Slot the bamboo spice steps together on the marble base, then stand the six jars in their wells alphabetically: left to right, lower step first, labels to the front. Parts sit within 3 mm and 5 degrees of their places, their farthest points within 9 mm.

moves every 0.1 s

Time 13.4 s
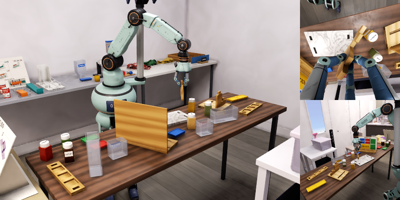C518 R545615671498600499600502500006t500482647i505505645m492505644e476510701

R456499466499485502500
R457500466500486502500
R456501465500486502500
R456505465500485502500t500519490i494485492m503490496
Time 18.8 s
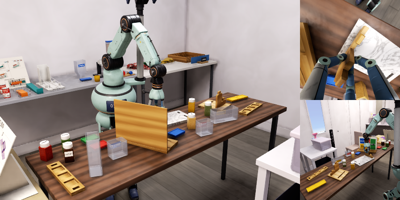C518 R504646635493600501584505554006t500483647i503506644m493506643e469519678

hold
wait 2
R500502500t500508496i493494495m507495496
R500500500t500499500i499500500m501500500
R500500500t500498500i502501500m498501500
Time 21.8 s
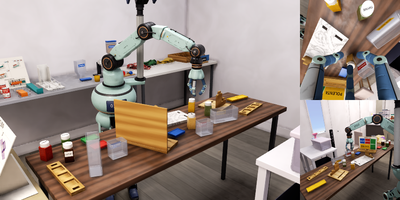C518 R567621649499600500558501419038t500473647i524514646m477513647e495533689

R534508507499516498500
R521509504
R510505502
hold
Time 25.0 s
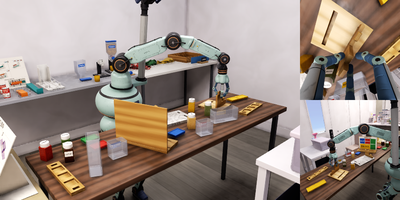C518 R615642701500600500579500439031t500477647i521512646m480512647e534549704

R500502500t500501500i500499500m501500500
Rt500504499i496497499m504497499
Rt500503501i498499501m502499501
Rt500504501i497499501m503498501
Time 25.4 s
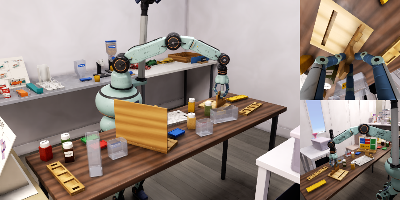C518 R615643701500600500579500439024t500480646i518510646m483510646e534550704

Rt500504501i497499501m503498501
Rt500505500i496498500m504498500
Rt500506500i496497500m505497500
Rt500501500i496497500m500500499
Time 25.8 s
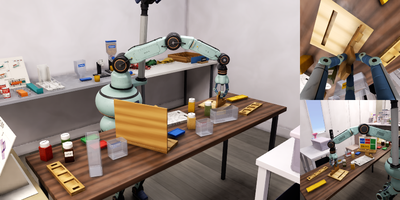C518 R615643701500600500579500439018t500484648i515509647m485509647e534550704

Rt500500499i495497500
Ri495496499
Ri494496499
Rt500503499i498498499m500499500
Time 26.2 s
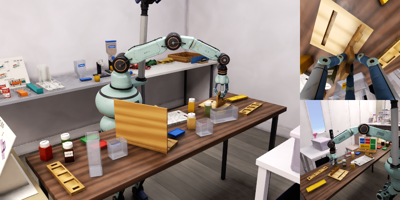C518 R616643701500600500579500439017t500482647i511508647m485509646e534550704

Rt500509496i492494495m507495496
Rt500515493i486490490m514491492
Rt500517491i482487487m518489489
Ri486488490m513491493
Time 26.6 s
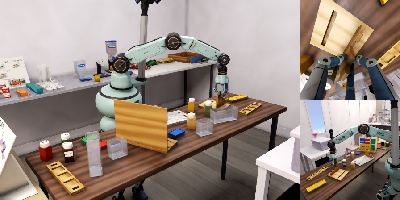C518 R615643701500600500579500439007t500484647i505507644m492507643e534550704

Rt500517491i490488492m508491495
Rt500516492i491488492m507491495
Ri491487492
R500499500
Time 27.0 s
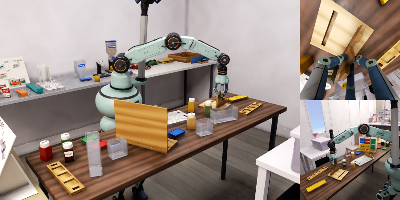C518 R615643701500600500579500439007t500484646i505507644m492507643e534550704

R500493500i492486492m506490495
R500485500
R499474500
R496465498
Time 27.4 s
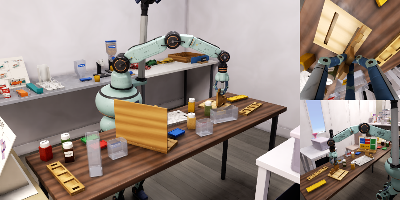C518 R615636701500600500579500439007t500484647i505506644m492506643e533546704

R489458494t500517491i493486492m505490495
R480453489
R469459484500499500500t500518491i494485493
R462469480500496501500
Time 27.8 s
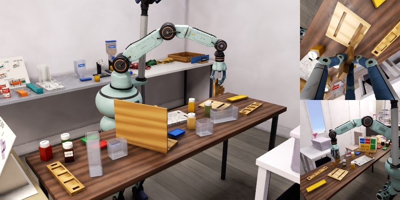C518 R607618696501600500579500439007t500483647i505506644m492506643e524531701

R462480479500486502500i495485493m504490496
R464488480500476502500
R465495481499471502500
R465498482499470502500t500519490i496485493m503490496
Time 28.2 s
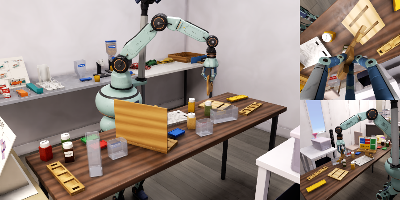C518 R591612687499600500594501466007t500483647i505505644m492506643e511518697

R464500481500470502500
R464502481500470503500
R465504481499470503500i496485494m502489497
R466506482500470502500
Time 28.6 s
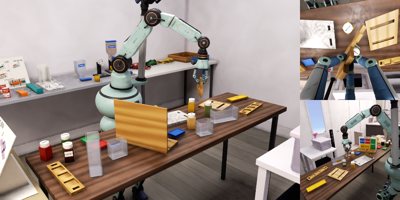C518 R575613678497600498599503511007t500483647i505505644m492505643e502511694

R467509482500470503500
R466512481500472503500
R465520481500481502500i496486494m501489496
R464529481500490501500
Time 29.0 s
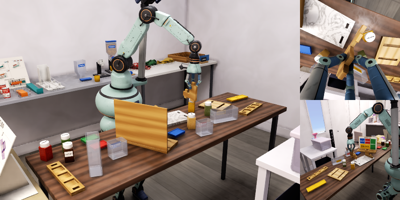C518 R561619670495600497588506548007t500483647i505505645m492505644e495507691

R471536485500496501500
R480539489
R490532494
R496522498
